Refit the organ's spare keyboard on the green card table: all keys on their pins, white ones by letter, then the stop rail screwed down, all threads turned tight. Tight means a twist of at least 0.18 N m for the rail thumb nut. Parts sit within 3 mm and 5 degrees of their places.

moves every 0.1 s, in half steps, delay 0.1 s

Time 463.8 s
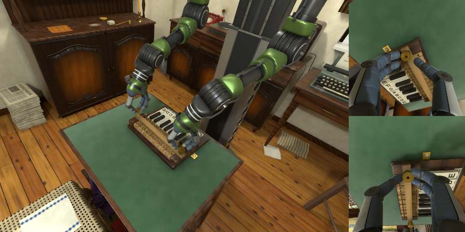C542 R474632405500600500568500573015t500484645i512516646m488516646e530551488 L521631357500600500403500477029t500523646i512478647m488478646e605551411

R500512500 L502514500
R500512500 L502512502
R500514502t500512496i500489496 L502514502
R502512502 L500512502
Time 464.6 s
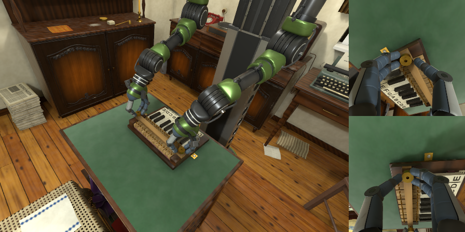C542 R474636405500600500568500573015t500483645i512515646m488515646e530551487 L521635357500600500403500477029t500523646i512478647m488478646e604550410

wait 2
R500498502500502500500t500514494 L502498502500502500500t500496500i500505500m500504500
R500498500500504500500t500515494i500489496m500488495 L500498502500504500500t500495500i500506500m500505500
R500498498498508500500 L500498500500506502500t500495500
R500498498498514500500m500487495 L498498500498514502500t500495500i500506500m500505500
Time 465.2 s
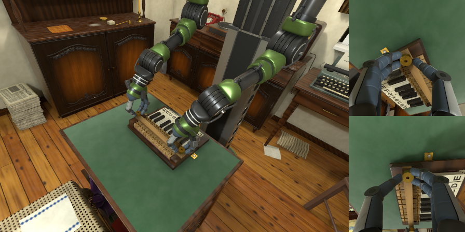C542 R474636405500600500569500572014t500484645i512515646m488515646e530551486 L522635357500600500402500479022t500520646i512481647m488481646e604550410

R498498498498538502500 L498498500498538502500t500495500i500501499m500505500
R496496499498566502500 L497496503498566502500t500495500m500500501
R496496499498590502500 L497496503500590502500t500494497i500507497m500504498
R496496501498610502500 L500498502500610502500t500490495i500513496m500509496
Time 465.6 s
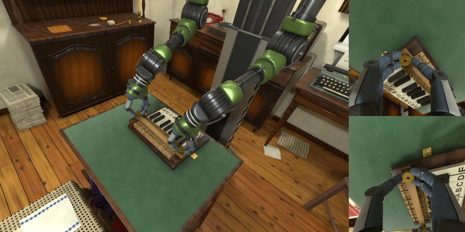C542 R474636405500600500585500552014t500484645i512515646m488516646e529551485 L521635358499600499400499505017t500516646i512481647m488482647e603550409

R497496503500626502500 L501498504500624500500t500485492i500518494m500514494
R499496504500634502500 L501496504500632500500i500516494
R499496504502636500500 L503496503502636500500i500515495
R499496504502636500500 L503496503502636500500t500486494
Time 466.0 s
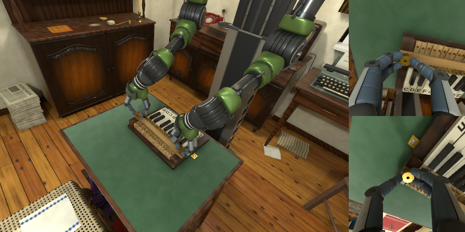C542 R474636405499600500598500481014t500484645i512515646m488516646e526549477 L522635358499600500429499571014t500515644i512483647m488484646e596548401

R499498506502636500500 L503496503502636500500
R501496506502636502500 L503496503500636498500
R501496506502636500500 L503496503500636498500
R501498506502636500500 L503496503500636498500
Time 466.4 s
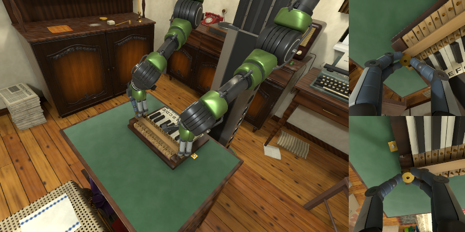C542 R474636406499600500554500416014t500484645i512515646m488516646e519545463 L522636358499600501503500600014t500515644i512483647m488484646e584543391

R501498506502636500500 L503496503500636498500
R503498505502636500500 L503496503500636498500
R503498505502638498500 L505496503498636498500
R503498505502638498500 L504496501498636498500
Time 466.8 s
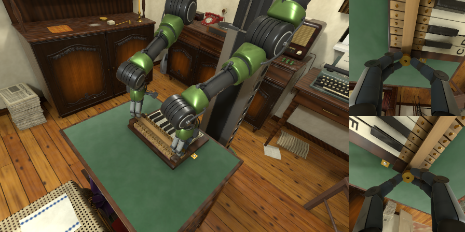C542 R475636406499600500476500403014t500484645i512515646m488515646e511539454 L523636358499600501575500566014t500515644i512484647m488484646e573538388

R505496503502636498500 L504496501498636498500
R505496503500636498500 L504496501497636497500
R505498503500636498500 L504496501497636497500
R505498503500636498500 L502496502496636499500
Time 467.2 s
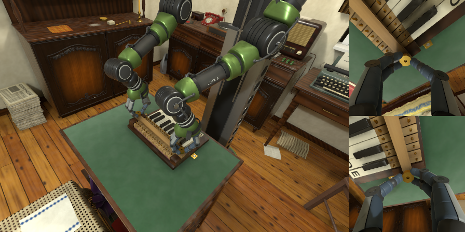C542 R475636405500600501413500452014t500484645i512515646m488515646e506539456 L523636357500600501600500491014t500515644i512484647m488484646e573539394

R505496503500636498500 L502496502496636499500
R504496501500636498500 L502496500496636501500
R504496501498638498500 L502496500496636499500
R504498499498638498500 L502496500496638501500
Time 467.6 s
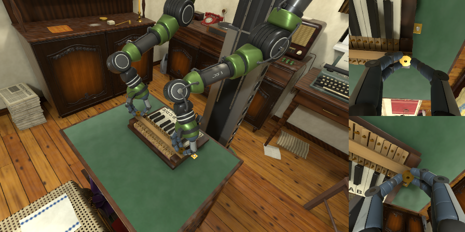C542 R475636405501600501405500530014t500484645i512515646m488515646e510544467 L522636357500600501562500422014t500515644i512484647m488484646e583545403

R504498499498638498500 L500496498494638501500
R502496498498636498500 L499496496495638503500
R502496498496632501500 L498496498495632503500
R500498498498620502500 L500496500498620502500
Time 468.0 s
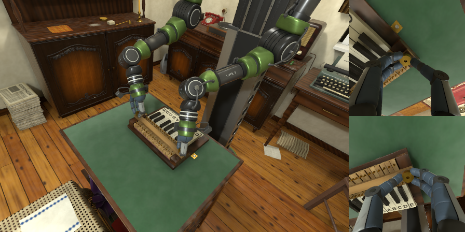C542 R475636405501600500457500590014t500484645i512515646m488515646e520549479 L522636357500600500485500401014t500515645i512484647m488484646e597549409

R500500502500608502500 L500498502500608500500
R500500502502586500500 L500498502500586500500
R500498502500554500500 L500498502498552502500
hold
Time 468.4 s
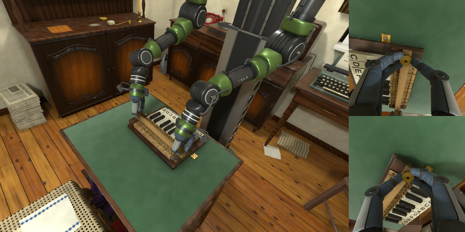C542 R474636405501600501520499598014t500484645i512515646m488515646e528550485 L522636357500600500429500430014t500516645i512484647m488485646e604550411

hold
L502498502500502500500t500487495i500512496m500510497
Lt500490496i500509496m500507497
hold
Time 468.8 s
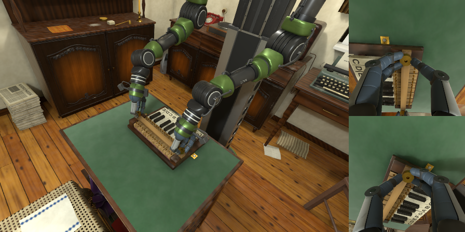C542 R474636405501600500523500597014t500484645i512515646m488515646e528551486 L522636357500600500427500432014t500516645i512484647m488485646e605551411

hold
R502498500498496500500t500508497i500493497m500493497 L500498500498496502500t500494498i500506499m500504499
R502498500498486500500t500501500i500499500m500499500 L500496498498486502500t500499500i500501500m500501500
R502498500498460500500t500499500i500501500m500501500 L500496498498460502500t500501500i500499500m500499500
R502496498496432501500t500497500i500502500m500502500 L500496498498432502500t500503500i500498500m500498500
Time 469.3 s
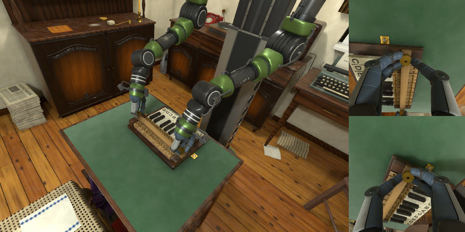C542 R474636405500600500520500598015t500484645i512516646m488516646e528550486 L522636357499600500429499430016t500516645i512483647m488484646e604551411

R502496498496408501500t500497500i500503500m500504500 L499496496498408502500t500504500i500497500m500497500
R503496497498390500500t500495500i500505500m500505500 L502496498498390500500t500505500i500494500m500496500
R502498502500376500500i500505500m500506500 L502498500500376500500t500504500m500495499
R505498503500368498500i500503500 L504498501500368498500m500497500
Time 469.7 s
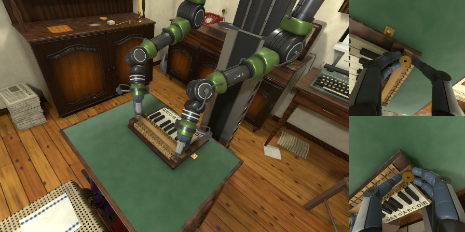C542 R475636404500600499472501596023t500480645i512520646m488520646e524550482 L522635357499600499470499405024t500521645i512479647m488480647e600550410

R505498503500364498500t500498500m500501500 L504498501500364498500t500502500i500499499
R505496505502364498500 L507498503500364498500
R505496505502364500500 L507498503502364500500i500501500
R505496505502366500500 L507498505502364500500
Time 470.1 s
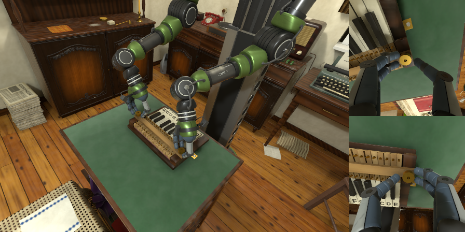C542 R475636405501600499411501546030t500476645i512523646m488523646e513546472 L522635357500600499548499412030t500524645i512477646m488477647e588547405

R503496505502366500500 L507498505502364500500
R503496505502366500500 L505498505502366498500
R501496506502364500500 L505496505502366500500
R501498506502364500500 L503496505502366500500
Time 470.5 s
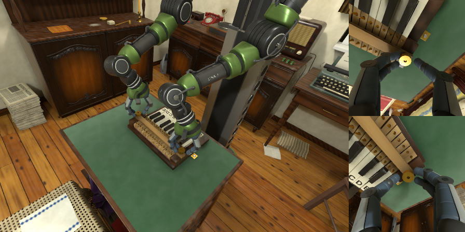C542 R475636405501600500409500458030t500476645i512523646m488523646e506539457 L523636357500600499599500485030t500524645i512477647m488477647e573540395

R501498504502364500500 L503496505502364500500
R501496504502366500500 L501496506502364500500
R501496504500366500500 L501496504502366500500
R499496506500366500500 L501498506502366502500
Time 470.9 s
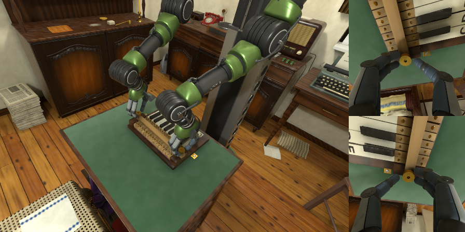C542 R475636406500600501460501408030t500476645i512523646m488523646e508538454 L523635358500600500584500554030t500524645i512477647m488477647e572537390

R499498504500366500500 L501498506502366502500
R498496502500366502500 L499498504502364502500
R498498502500364502500 L499498504502366500500
R496498501500364502500 L498498502502366500500
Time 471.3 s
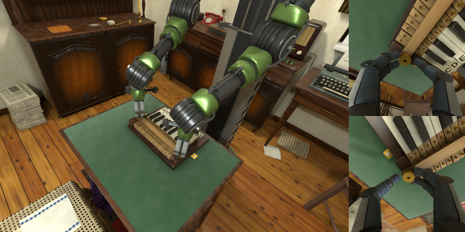C542 R474635406500600501539500408030t500476645i512523646m488523646e517543460 L523635358500600500519500598030t500524645i512477647m488477647e580541390

R496498501500366502500 L498498502500366502500
R498498498498366502500 L496498501500364502500
R498498498498366502500 L496498501500364502500
R497498497498366502500 L496498501500366502500
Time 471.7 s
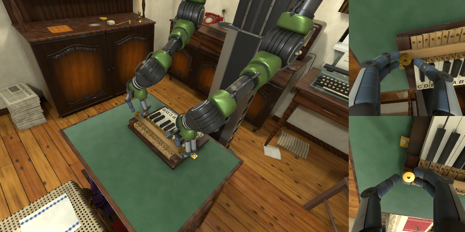C542 R474635406500600501594501465030t500476645i512523646m488523646e524548472 L522635358500600501441499581030t500524645i512477647m488477647e592547397

R497498497498370502500 L496498499498370502500
R502500498498380498500 L500500498498382500500
R506500499499392496500 L503500497498392498500
R504500501500416498500 L503500497498416498500
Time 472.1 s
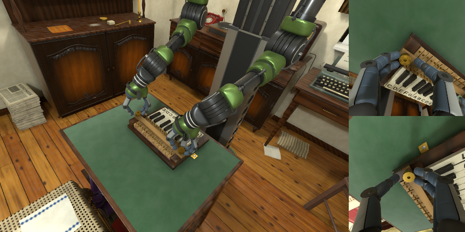C542 R474635405500600501587500550030t500476645i512523646m488523646e529551485 L521635358499600501400499507030t500524645i512477647m488477647e603550408

R502498500498450500500 L502500498498450500500
R500500502498478500500 L500500500
L500500502500494500500
hold
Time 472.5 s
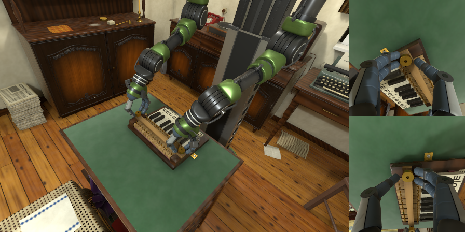C542 R474635405500600500568500573030t500476645i512523646m488523646e530551487 L522636357500600500402500478030t500524645i512477647m488477647e604550410

hold
hold
R502498502500502500500t500505500i500495500m500496500 L502498502498504500500t500496500i500505500m500505500
R502498502500506500500 L502498502498506500500
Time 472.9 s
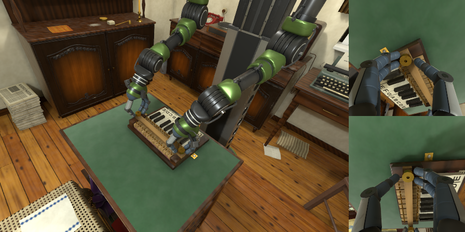C542 R474635405500600500568500573029t500476645i512523646m488523646e530551487 L521636357500600500403500477029t500524645i512477647m488477647e604550410

R500498500500508500500t500505500m500496500 L500498500500508502500t500496500i500505500m500505500
R500498498498514502500t500505500i500495500m500496500 L498498500500512502500t500496500i500505500m500505500
R500498498498538502500t500505500i500495500m500496500 L498498500500538502500t500496501i500501500m500505500
R498498500498566502500t500505500i500498500m500501500 L498496502498566502500t500496501m500501500
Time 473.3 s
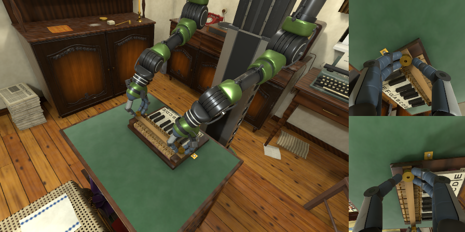C542 R474635405500600500573500569019t500482645i512518647m488519647e530551486 L521636357499600500401499483020t500519645i512481647m488482647e604550410

R496496501498590502500t500502499m500499499 L497496503498592502500t500495500
R497498503500610502500t500508497i500494498m500494498 L498498502500610502500t500496498i500506498m500504498
R498498502500624500500t500513494i500488496m500488496 L500498502500624500500t500491495i500512496m500511496
R501498504500634500500t500516492i500486494m500486495 L503498503500632500500t500486493i500517494m500516494
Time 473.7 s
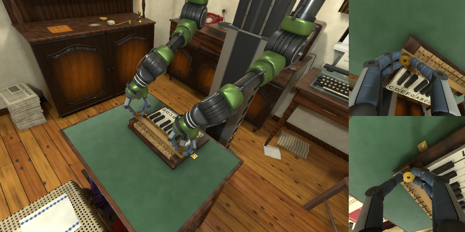C542 R473635405499600500599501511015t500485645i512517647m488518646e527550480 L521636358499600500411499546016t500516645i512482647m488483647e598549403

R501498504500636500500t500515493 L503496503500636500500t500485493
R501496504502636500500i500486495m500486496 L503496503502636500500i500514495
R503496503502636500500 L503496503502636498500m500513495
R503496503502636500500 L503496503502636498500
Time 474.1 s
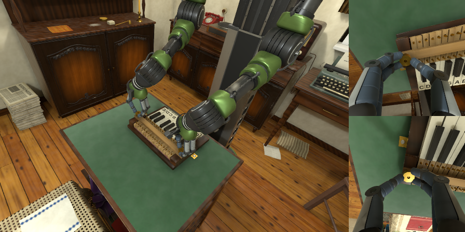C542 R474635406499600500582500443014t500486644i512516646m488518646e523547470 L522636358499600500463499593014t500515645i512483647m488485646e590546396

R503496503502636500500 L503496503500636498500
R503498503502636500500 L503496503500636498500
R503498503502636498500 L505496503500636498500
R503498503502636498500 L505496503500636498500
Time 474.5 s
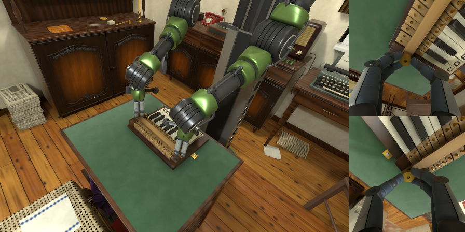C542 R474636406499600501515501401014t500485644i512516646m488517646e515542458 L523636358499600500542500591014t500515644i512483647m488485646e578540389

R503498503500636498500 L505496503500636498500
R503498503500636498500 L504496501500636498500
R503496503500636498500 L504496501499636496500
R503496503500636498500 L504496501497636497500
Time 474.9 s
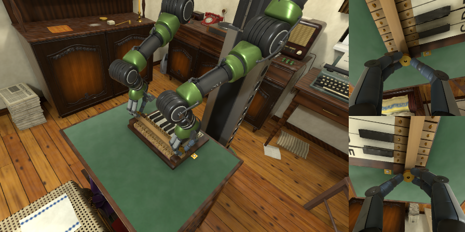C542 R475636406500600501439500421014t500485644i512516646m488517646e508538454 L523636358499600501595501531014t500515644i512483647m488484646e572538391

R503498503500636498500 L504496501498636498500
R502498502500636498500 L504496501498636498500
R502496502500636498500 L504496501498636498500
R502496502498636498500 L502496500496638499500
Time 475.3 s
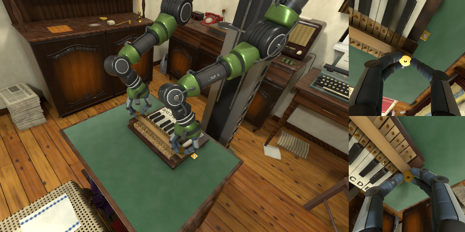C542 R475636405500600501400500490014t500485645i512515646m488517646e508541461 L523636357500600501588501453014t500515644i512483647m488484646e577542398

R502498502498638498500 L502496500496638499500
R502498502496638499500 L502496500496638501500
R502498500496638499500 L500496498496636501500
R502496500496636501500 L500496498494636501500
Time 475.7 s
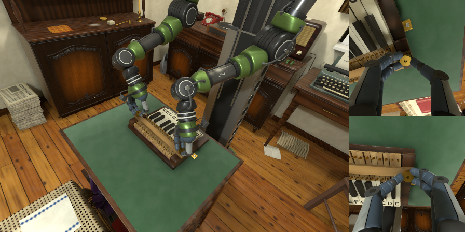C542 R475636405501600500432500573014t500484645i512515646m488516646e518548476 L522636357500600500515500401014t500515644i512483647m488484646e593549407

R502496498496632501500 L500496498495632503500
R500498500498620500500 L500496500498620502500
R501500504500608500500 L500498502500608500500
R501500504500586500500 L501498504500586500500
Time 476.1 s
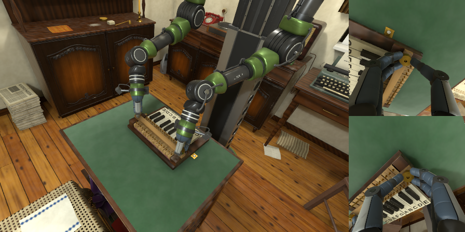C542 R474636404501600500499500600014t500484645i512515646m488516646e526550484 L522636357500600500445500417014t500516645i512484647m488485646e603550411

R501500504500554502500 L500498502498552502500
L502498502
L502498502500506502500t500487495i500512496m500511496
L502498502500502500500t500490496i500509497m500509497
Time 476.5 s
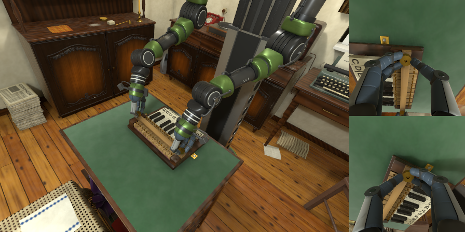C542 R474636405500600501522499597014t500484645i512515646m488516646e528550486 L522636357500600500427500431014t500516645i512484647m488485646e604551411

Lt500489496i500510497m500510497
Lt500488495i500511496m500511496
R502498502498498500500t500509497i500493497m500493497 L502498500500498500500t500493498i500506498m500506498
R502498500498494500500t500501500i500499500m500499500 L500496500498494502500t500499500i500501500m500501500
R502498500498476500500t500499500i500501500m500501500 L500496498498478502500t500501500i500499500m500499500
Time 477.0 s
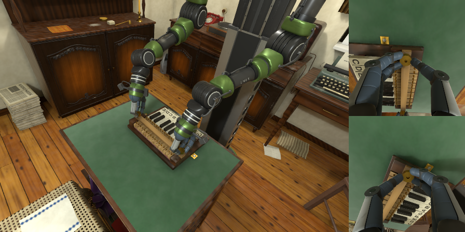C542 R474636405500600500522499597014t500484645i512515646m488516646e528551486 L522636357500600500427500432015t500516645i512484647m488485646e604551411

R502498500498448500500t500497500i500502500m500502500 L500496498498448502500t500503500i500497500m500498500
R503496497496422501500t500497500i500503500m500504500 L501496496498422502500t500504499i500496499m500497499
R503496497496402499500t500495500i500506500m500506500 L502496498498400500500t500505500i500495500m500495500
R502498500498384498500t500495500i500506500m500505500 L502498498498384500500t500504500i500495499m500495499
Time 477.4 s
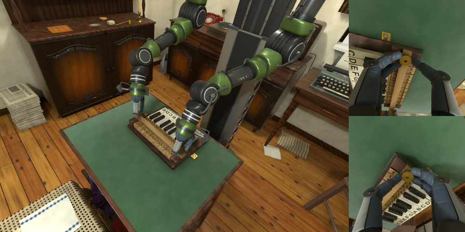C542 R475636405500600500497500600020t500481645i512518647m488519647e526550484 L522636357499600500447499415021t500519645i512481647m488481647e603550411

R502498502500372500500t500497500m500503500 L502498500500372500500t500503501i500498500m500496500
R503498503500366500500i500502500m500501500 L504500501500366500500m500498500
R505498503500366500500 L505498503500364500500
R505496505500366498500 L507498503502364498500
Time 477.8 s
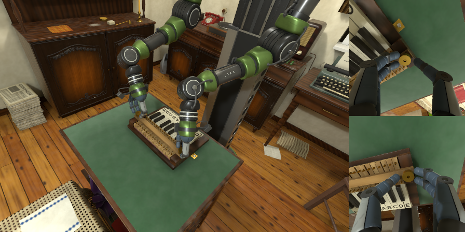C542 R475636405500600499431501572030t500477645i512523647m488523647e518548476 L522636356499600499517499401029t500523645i512477646m488477646e593549407

R505496505502364500500i500499500 L507498505502364500500m500501500
R503498505502364500500 L507498505502364500500
R503498503502364500500 L505498505502366500500
R503498503502366500500t500499500 L503498505502366500500
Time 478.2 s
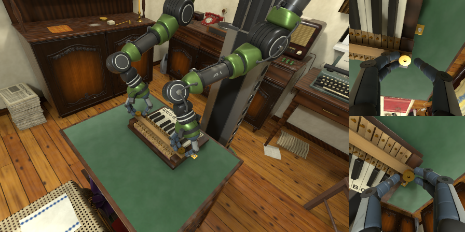C542 R475636405501600500401501489029t500477645i512523647m488523647e507541461 L523636357500600499589500454029t500524646i512477646m488477646e577542399

R501496506502366500500 L503498505504366499500
R501498506500366500500 L503498505502364500500
R501498506500366500500 L503496505502364500500
R501496504500364500500 L501496506502366500500
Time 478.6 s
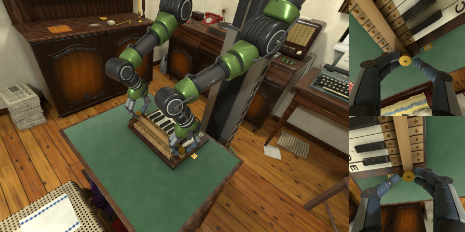C542 R475636406501600500432501426030t500476645i512523647m488523647e507538455 L523636357500600500597500523029t500524646i512477646m488477646e571538392

R498496502500364500500 L501496506502366500500
R499496504502364502500 L501498504502366500500
R497498505500366502500 L501498504502364502500
R497498503500366502500 L499498504500366502500
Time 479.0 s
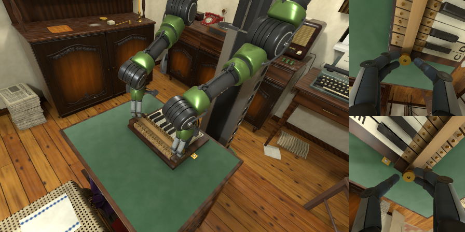C542 R475635406501600500508500400030t500476645i512522647m488523647e513541456 L523636358501600500550499587029t500524646i512477646m488477646e575539388

R496498501500366500500 L499498504500366502500
R498498500500366502500 L497498503500366500500
R498498500500366502500 L496498501502364502500
R498500498498366502500 L496498501500364502500
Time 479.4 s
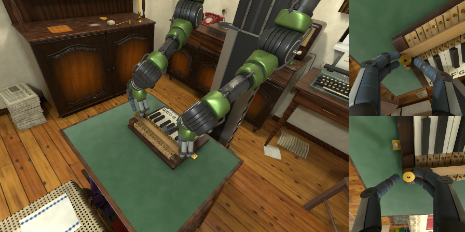C542 R474635406500600501578500437030t500476645i512522647m488523647e521546467 L522636358500600500471500596029t500524646i512477646m488477646e587545394

R497498497498364502500 L496498501500366502500
R497498497497364503500 L496498501501366504500
R500498498496374501500 L498498498498374502500
R502500500498388498500 L502500498498388500500
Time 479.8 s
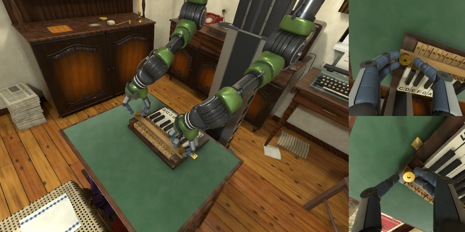C542 R473635405499600501599501514030t500476645i512522647m488523647e527550480 L521635358499600501410499544029t500524646i512477646m488477646e598549403

R506502499500402498500 L503500497497402497500
R504502499500428498500 L503502497500428498500
hold
L500500500
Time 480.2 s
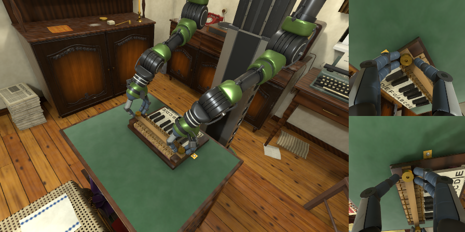C542 R474636405500600500572500569030t500476645i512522647m488523647e529551486 L522636358500600500401500484029t500524646i512477646m488477646e604550409

L500498502498498500500
R502498502
hold
Rt500501500i500498500m500498500 Lt500498500i500501500m500501500
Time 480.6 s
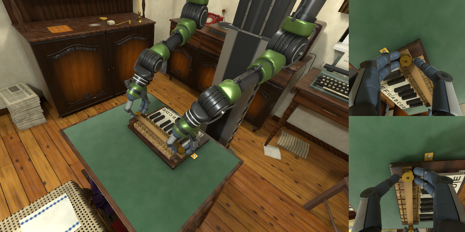C542 R474636405500600500568500573030t500476645i512522647m488523647e529551486 L521636357500600500403500478029t500524646i512477646m488477646e604550410

Rt500504500i500495500m500495500 Lt500495500i500505500m500505500
R500498500500502500500i500495500m500495500 L502500502500504500500t500495500
R500498500498506500500t500504500i500495500m500495500 L500498500500506500500t500495500i500505500m500505500
R500498498498510502500t500504500i500495500m500495500 L500498500500510502500t500495500i500505500m500505500
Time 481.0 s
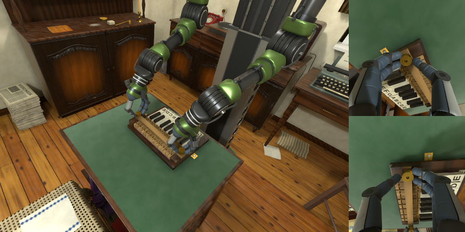C542 R474636405501600500569500572022t500479645i512518647m488519647e529551486 L522636357500600500402500479020t500519646i512481647m488482646e604550410

R500498500498530502500t500504500i500495500m500499500 L498498500500530502500t500499500i500501500m500505500
R498496500498558502500t500504500i500499499 L498496500498558502500t500498499i500502499m500501499
R496496499498584502500t500501500i500498499m500498499 L497496503498584502500t500491496i500507497m500505497
R496498501498606502500t500505498i500494498m500492498 L498498502500604502500t500485494i500512496m500509496
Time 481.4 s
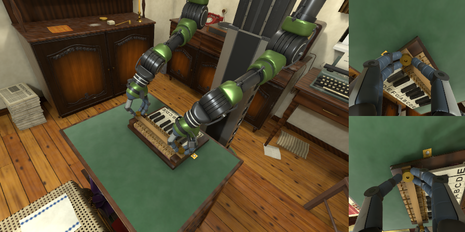C542 R474635405500600499583501556018t500482646i512516647m488519647e529551486 L521636358499600500400499501018t500517646i512481647m488483647e603550409

R498498502500622502500t500511495i500489496m500487496 L500498502500620502500t500484493i500514495m500512495
R500498502500632502500t500515493i500485494m500484494 L503496503500630500500m500513496
R500496502502634500500i500486495 L503496503500634500500i500514495
R499496504502636500500 L503496503500636498500
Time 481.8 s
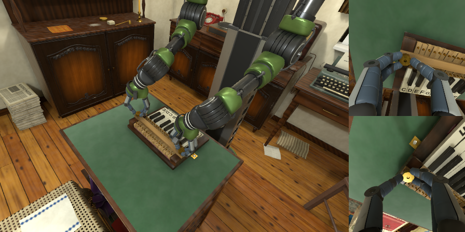C542 R474636405499600500599501487014t500484644i512515646m488517647e527549478 L522636358499600500425499566014t500515644i512483646m488484646e596548402

R499496504502636500500 L503496503502636498500
R501496504502636500500 L503496503502636498500
R501496506502636500500 L505496503502636498500
R501496506502636500500 L505498503500636498500
